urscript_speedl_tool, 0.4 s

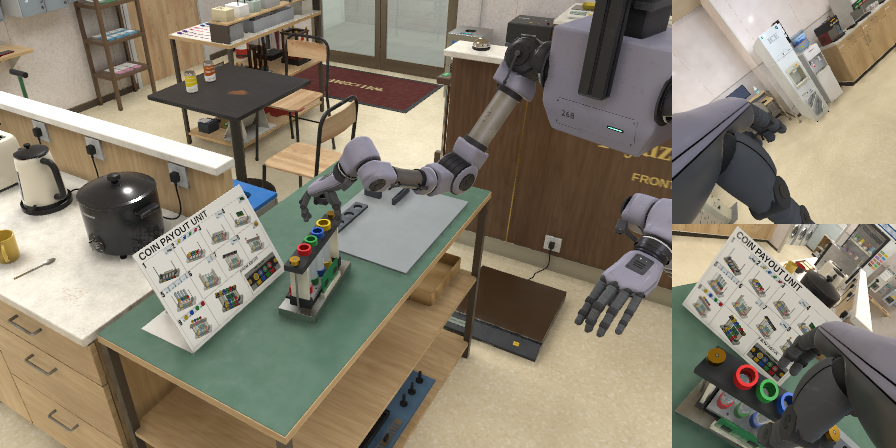R -59 834 1346, -2 100 -2, -93 -1 37, 67, tips 14 6 124, 24 87 125, 5 88 126, -11 40 66, -27 37 59. L 468 749 844, -28 94 -18, 72 33 61, 96, tips 15 12 123, 26 -105 124, 5 -106 125, -16 -106 122, -40 -102 103. Base. Camera 1116, -1 53 84, 100 3 0

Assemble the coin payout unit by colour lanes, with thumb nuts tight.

speedl(in_tool([-0.018, -0.023, -0.017, 0.00, 0.00, 0.00]), a=5) # right
rq_move(78) # right
set_thumb([0.000, 0.000, 0.000]) # right
set_index([0.000, 0.000, 0.000]) # right
set_middle([0.000, 0.000, 0.000]) # right
set_ring([0.000, 0.000, 0.000]) # right
set_little([0.000, 0.000, 0.000]) # right
speedl(in_tool([0.000, 0.000, 0.000, 0.00, 0.00, 0.00]), a=5) # left
rq_move(0) # left
set_thumb([0.000, 0.000, 0.000]) # left
set_index([0.000, 0.000, 0.000]) # left
set_middle([0.000, 0.000, 0.000]) # left
set_ring([0.000, 0.000, 0.000]) # left
set_little([0.000, 0.000, 0.000]) # left
set_base([0.000, 0.000, 0.000])
